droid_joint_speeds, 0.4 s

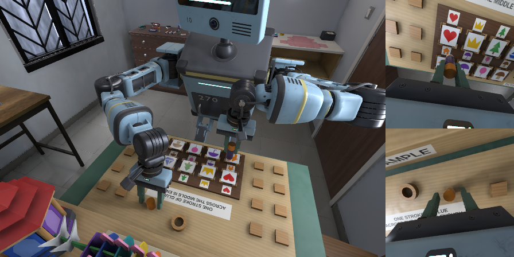R joints 123 22 -92 81 -101 82 -120, 630 -100 890, 26 0 -97, 0 -100 0, 50. L joints 139 33 -93 120 106 -88 86, 406 102 966, 1 0 -100, 0 -100 0, 24. Torso joints 354. Base. Camera 880 101 1434, -74 -22 -64, -30 95 2

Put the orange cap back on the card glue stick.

[-0.01, 0.01, -0.02, 0.00, 0.00, -0.04, 0.00, 0.85, 0.00, 0.00, 0.00, 0.00, 0.00, 0.00, 0.00, 0.86, -0.001, 0.000, 0.000, 0.000]
